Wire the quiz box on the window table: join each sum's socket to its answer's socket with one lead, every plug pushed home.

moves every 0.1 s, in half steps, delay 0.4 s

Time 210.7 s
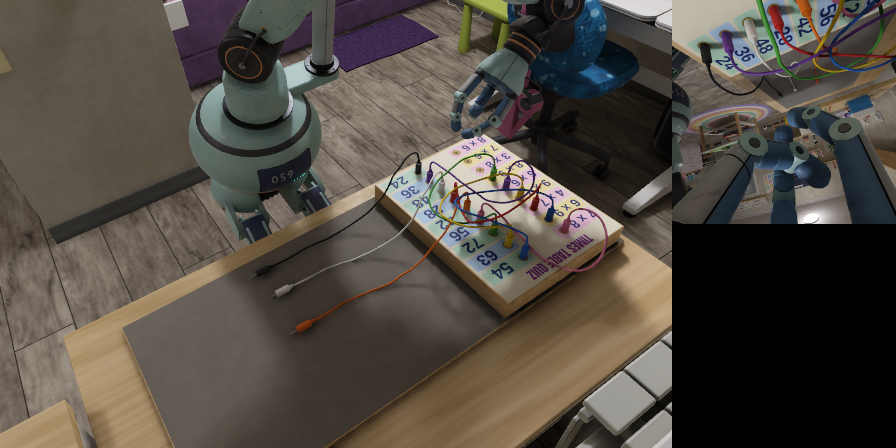C546 R546649447439568459497446416019t500528602i510506647m490506647e507566486

R427500472534464522500t500500501
R425500472534462522500
R426498473534462522500
R427498472534464522500
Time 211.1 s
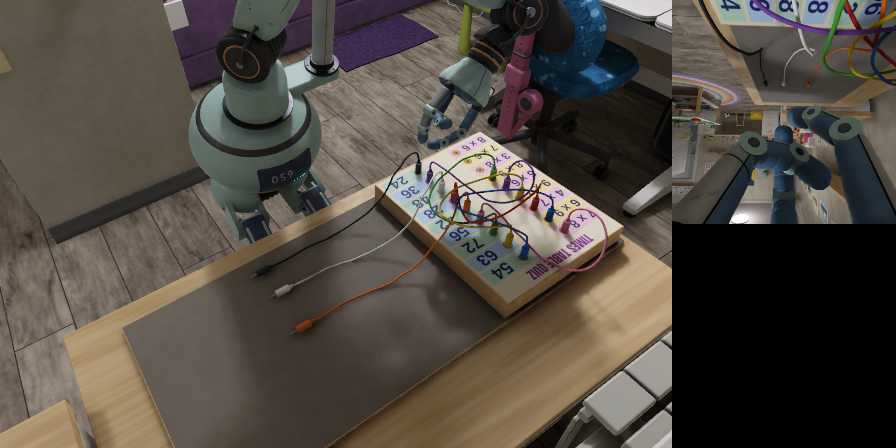C546 R529649441439568459530471409019t500528601i510506647m490506647e496559484

R426500471534464522500
R426500471532462524500t500500499
R425500472532462524500
R426500473534462522500
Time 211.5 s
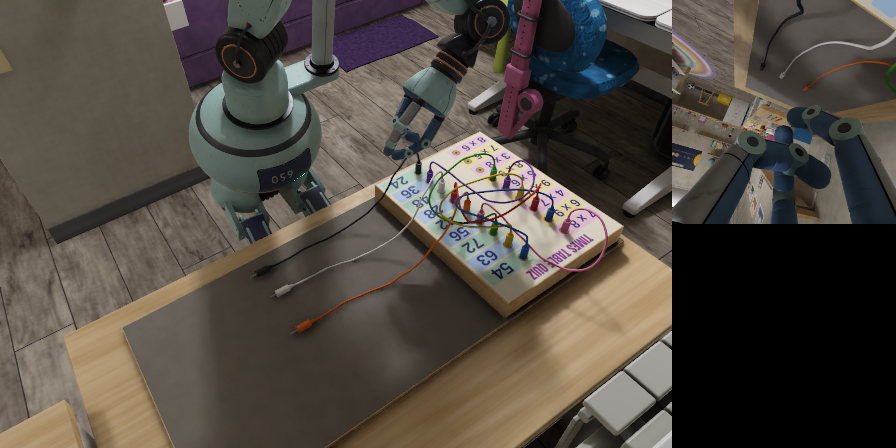C546 R513649435439568459557502418019t500528602i510506647m490506647e485554484

R429506473534462522500
R427512472532462524500
R432522473532462524500t500500501
R433532474534462522500
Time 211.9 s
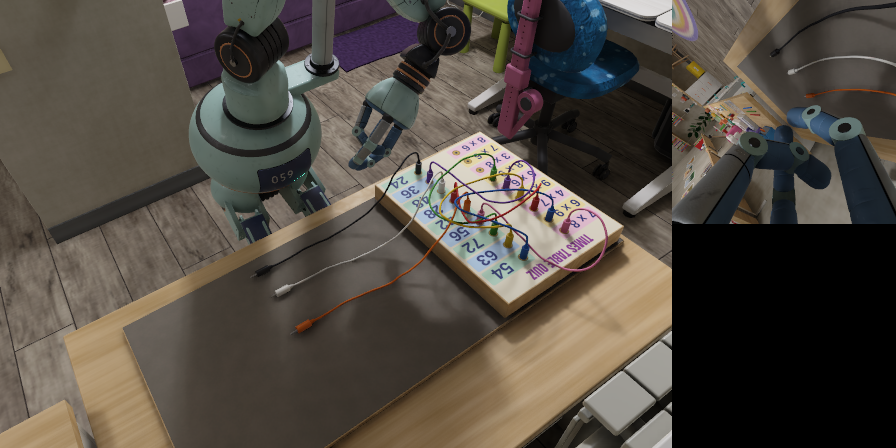C546 R496650429439568459575531441019t500528602i510506647m490506647e476550485

R439542476534462522500
R447552480532462524500
R454562483532462524500
R460570486534462522500t500500499
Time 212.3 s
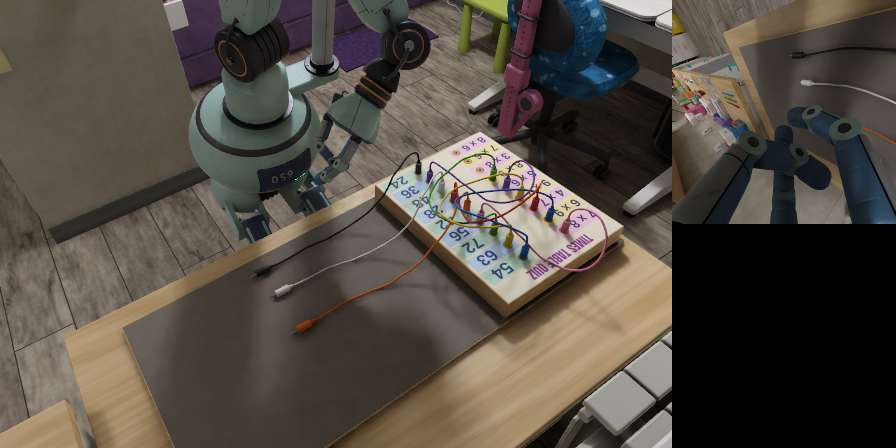C546 R481653423439568459579556476019t500528602i510506647m490506647e471548485

R466578488530466520500
R469584488525470517500
R472578490515480510500
R479564494507492503500
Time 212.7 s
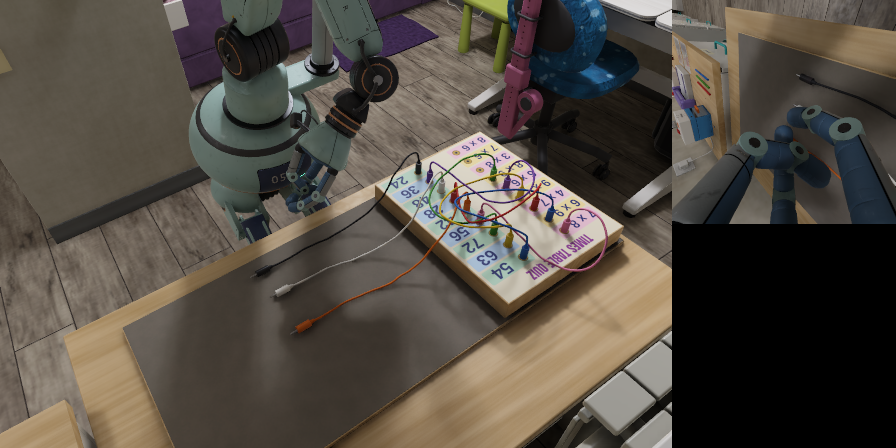C546 R469666418439568459570570514019t500528602i510506647m490506647e475552478

R485544496t500500501
R490530497500498500500
R494516498
hold
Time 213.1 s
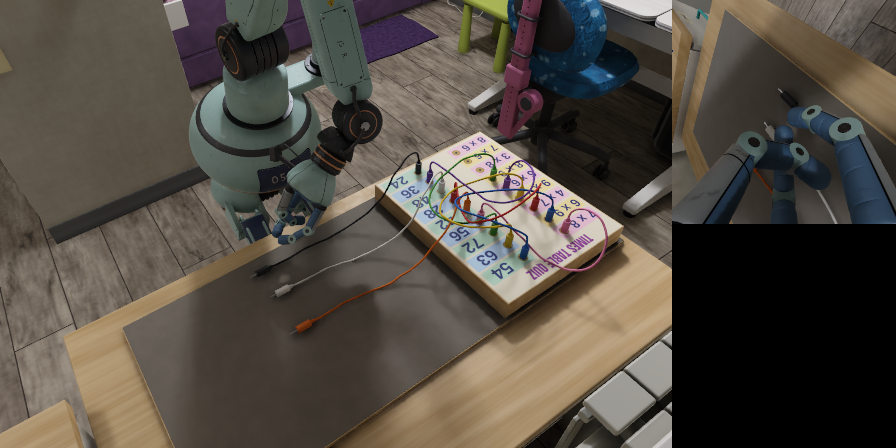C546 R463683416439568459557573537019t500528601i510506647m490506647e482561466

hold
Rt500500499
R498500496
R492510478500504500500
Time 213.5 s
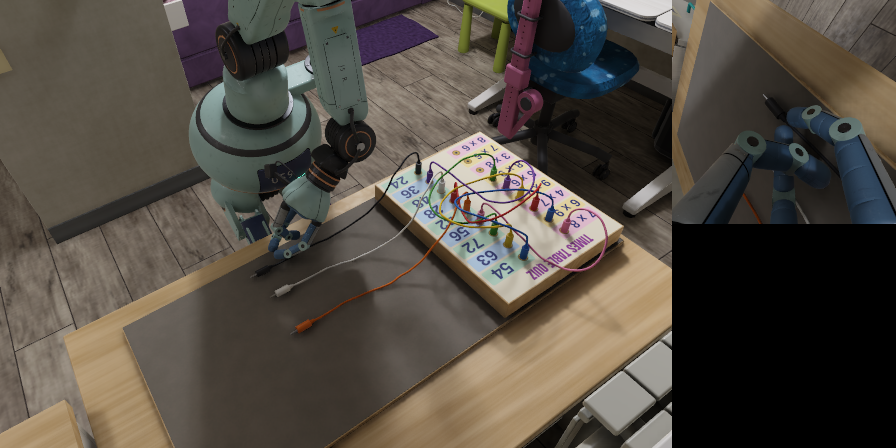C546 R461688415439568459557573538019t500528603i510506647m490506647e483563462

R486520460500506500500
R488522470500504500500
R496516489500502500500t500500501
R500514500
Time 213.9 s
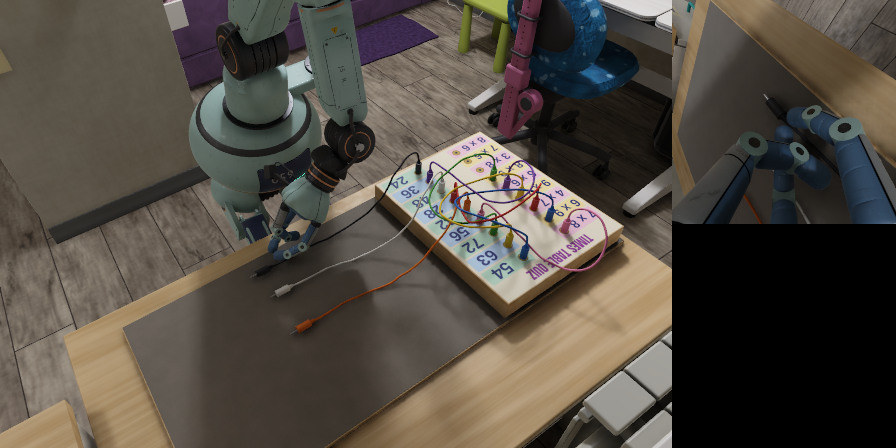C546 R460689413439568460557573537019t500528602i510506647m490506647e483564461

R502514501
Rm500501500
Ri500505501m500505501
Rt500500499i500509502m500508502
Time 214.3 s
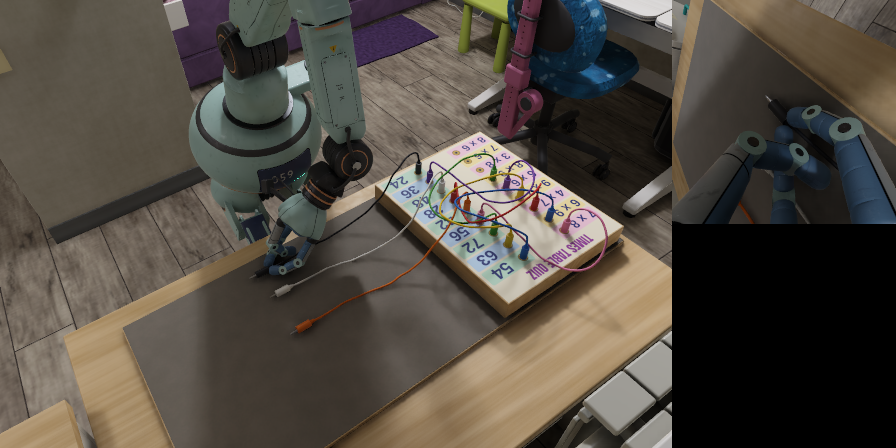C546 R459693409438568461558573536018t500528602i510505646m490505646e484568457

Ri500512503m501511503
Ri489502496m511502496
Ri483495489m517495489
Rm516495489
Rt500500501i486497492m513497492
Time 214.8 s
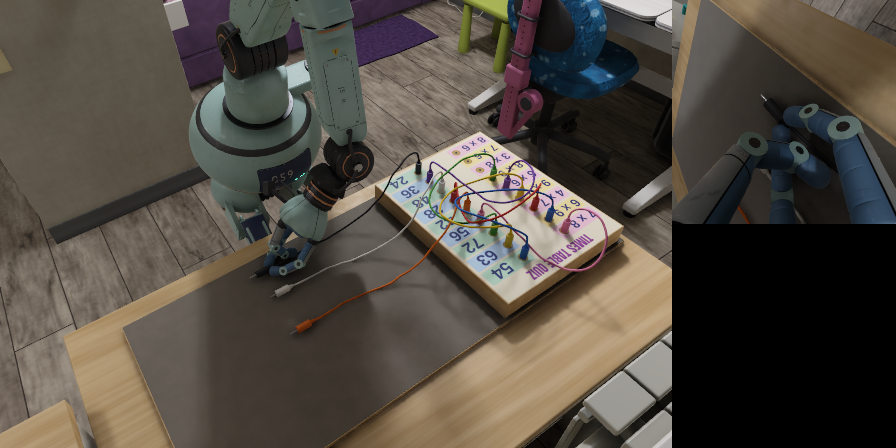C546 R459693410438568461558573536017t500528602i510503646m490503646e484568456

Ri487500493m513500493
hold
hold
hold
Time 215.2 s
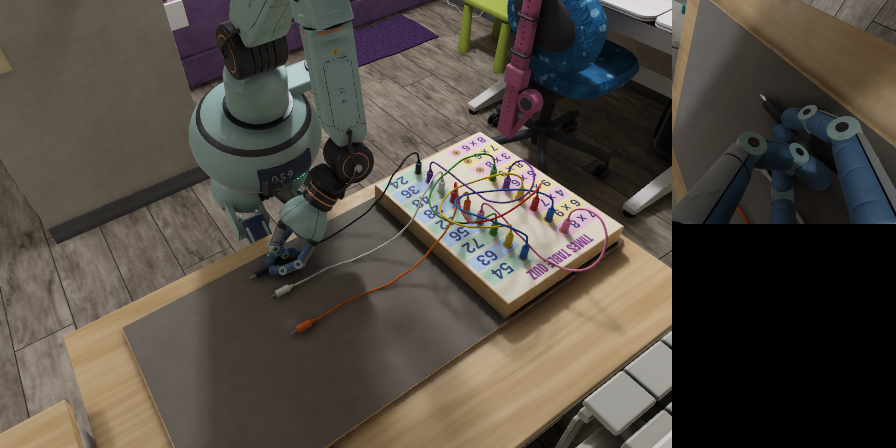C546 R459694409438568461558573536014t500528602i508501644m492501644e484569456

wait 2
R503478503
R511452506
R516426508495504496500
R521410509489510494500
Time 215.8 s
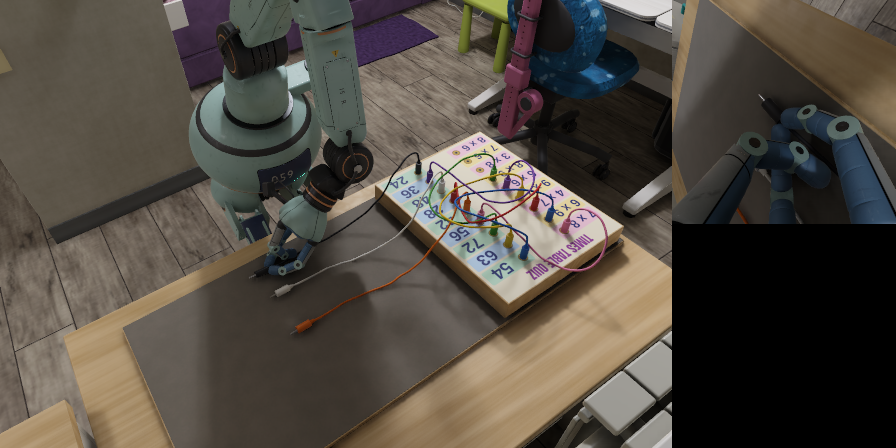C546 R459694410438568461558573536014t500528602i508501644m492501644e484569456

R522400510480522489500
R524398512473532483500
R528404513468536479500
R534412515465538479500
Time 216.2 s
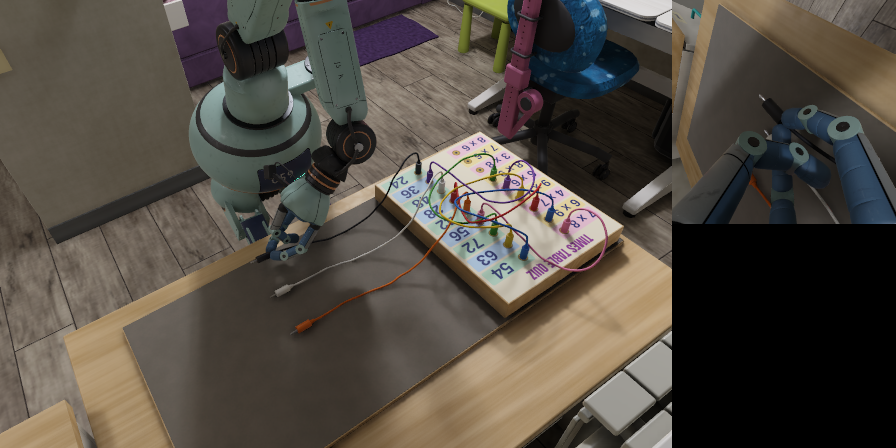C546 R462679411439568460561573531014t500529602i508502644m492502644e479559467

R543426520467538481500
R555434527465538479500
R566450533465540479500
R575464538466540478500
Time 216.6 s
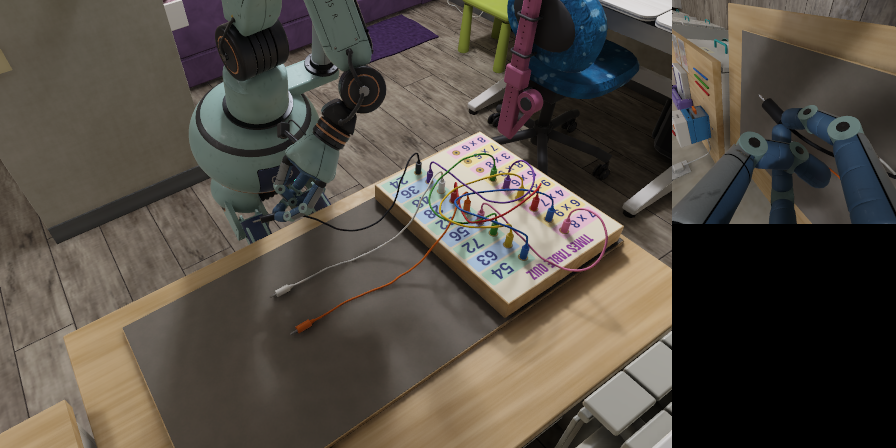C546 R468658414439568460575566497014t500528603i508502644m492502644e471549482

R581482540466538478500
R584492543465538479500
R582500541467538481500
R584502543466538478500
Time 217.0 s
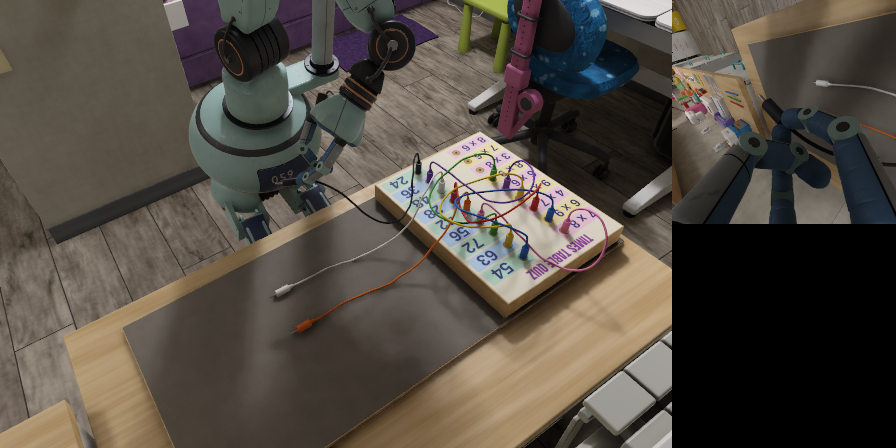C546 R482647421438568460578548460014t500529602i508502644m492502644e469547487

R584502543465538477500
R584502543466536478500
R582504541466536478500
R584504543466538478500
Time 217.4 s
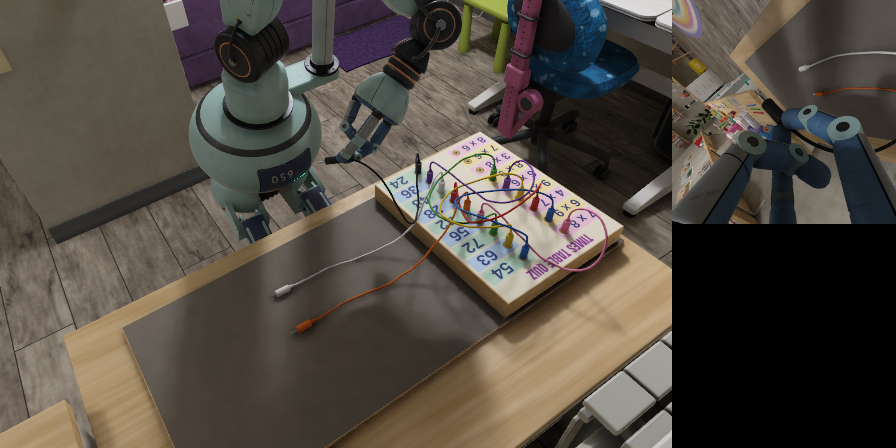C546 R500645431438567460568521430014t500528603i508502644m492502644e477550486

R582502541465538479500
R582502541465536479500
R582502541466536478500
R581502543466536478500
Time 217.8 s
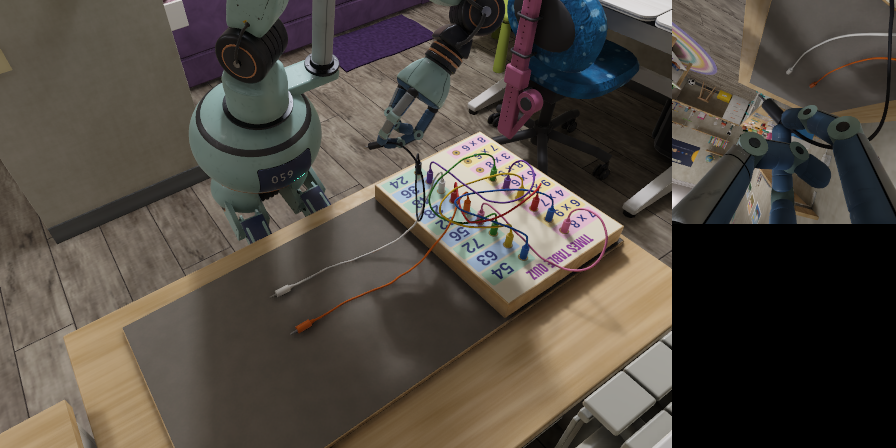C546 R519645440438567460546490412014t500528602i508502644m492502644e489555486

R582502541465536477500
R582502541465536477500
R580500542466536478500
R580500542466536478500
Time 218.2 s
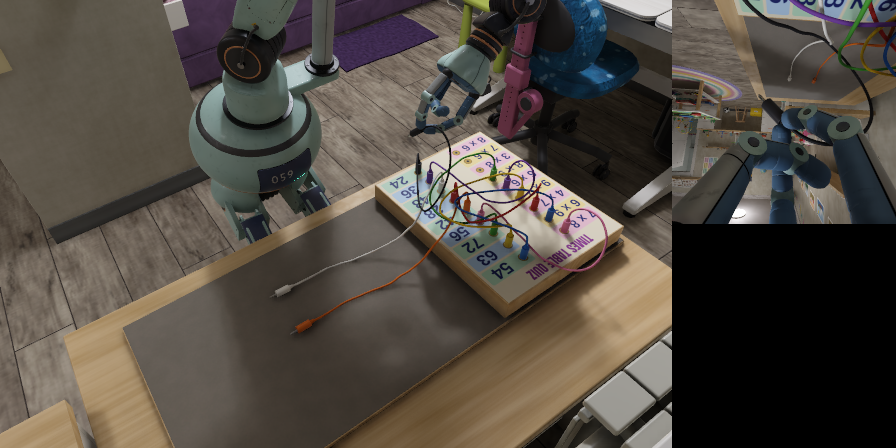C546 R537645449438567459517460410014t500529602i508502644m492502644e501562487

R584502543465536477500
R584506543465536477500
R581516543465536477500
R578530540466536478500
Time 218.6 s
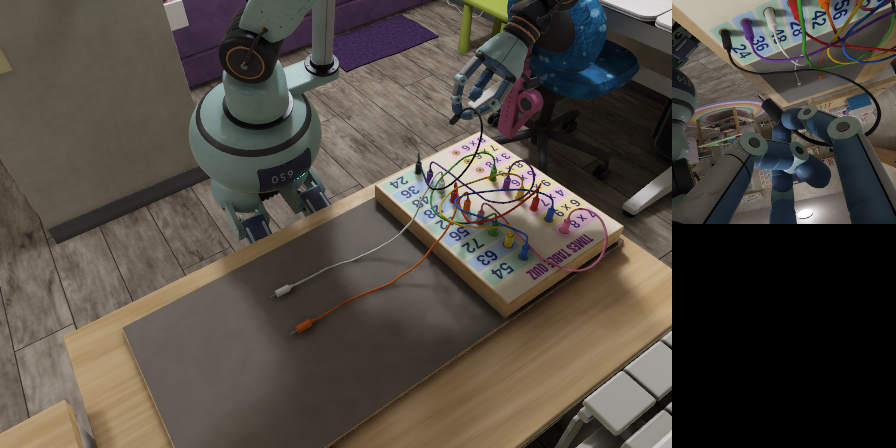C546 R555645458438567459484438423014t500528603i508502644m492502644e514571491

R566560533471530482500
R543588520477522487500
R507596501486512491500
R474584481495504496500
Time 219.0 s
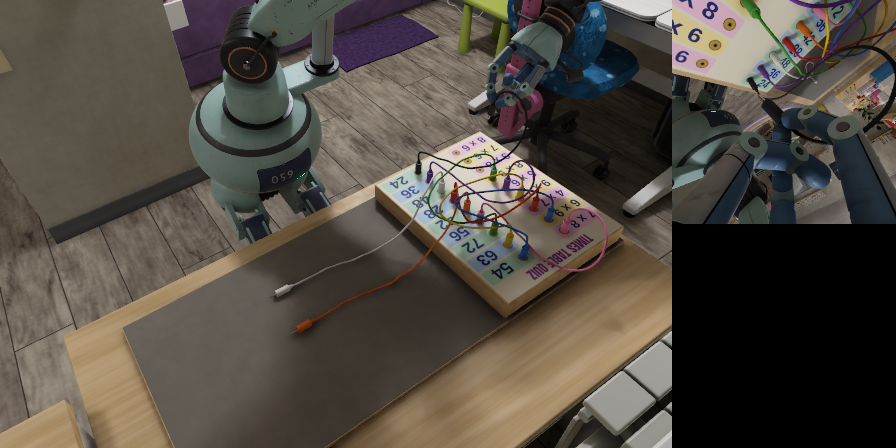C546 R573649468438567459454426450014t500529602i508502644m492502644e528587497

R456556469
R452526467
R463510475
R474502484
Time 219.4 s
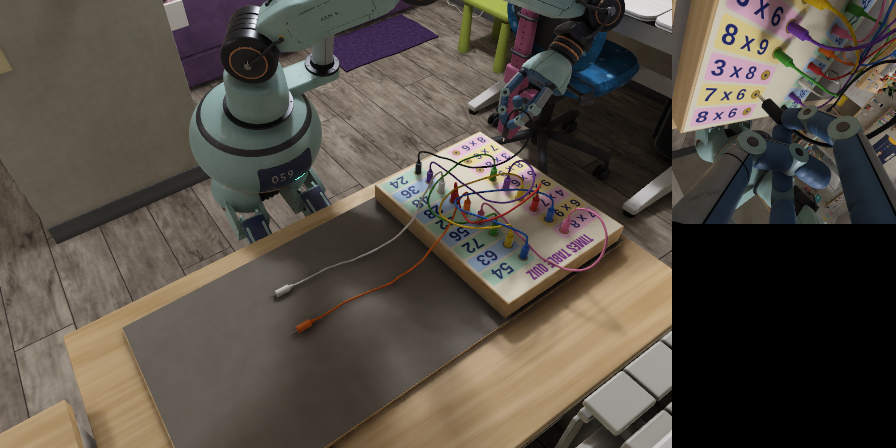C546 R576668469437566458445425464014t500528603i508502644m492502644e534597498

R486500491
hold
hold
hold
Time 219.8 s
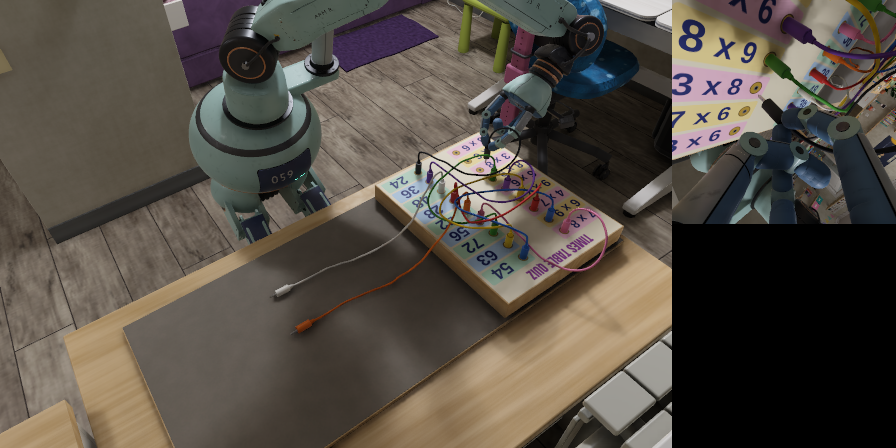C546 R568671463438566458444425464014t500528602i508502644m492502644e530591494

hold
R502510501
R502520501501500498500
R496522499
R491516498
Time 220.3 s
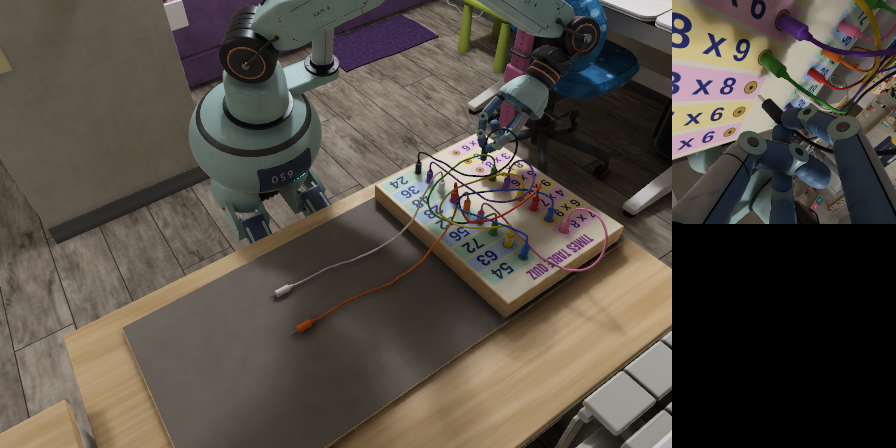C546 R567671463438566458444425464014t500529602i508502644m492502644e529590493

R493512499
R497510500
R500508500
hold
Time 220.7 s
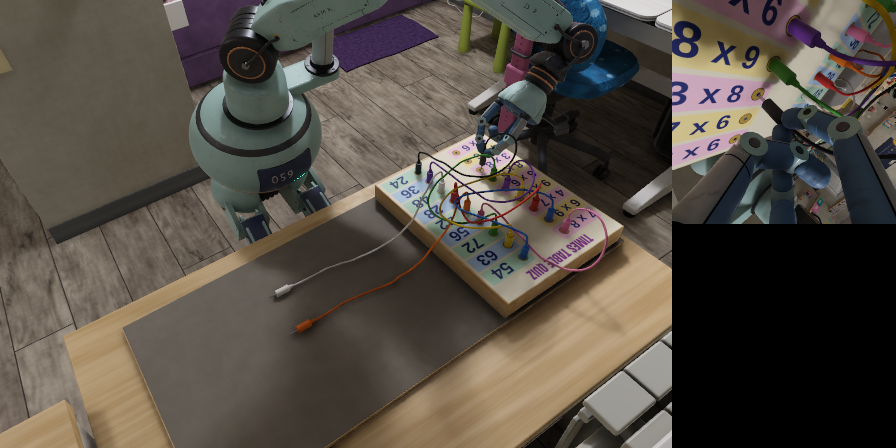C546 R566675463438567459444426463014t500528603i508502644m492502644e530591493

hold
hold
R502508501
R503514503
